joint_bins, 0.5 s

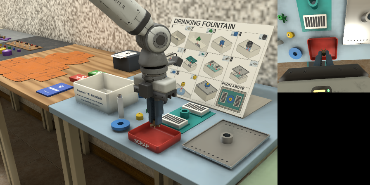R joints 9 35 100 1 46 -21, 602 -87 68, -1 1 -100, 19 -98 -1, 12. Torso joints 497. Camera 150 -690 444, 52 77 -37, 82 -57 -6

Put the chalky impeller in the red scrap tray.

129 132 129 128 123 127 1 128
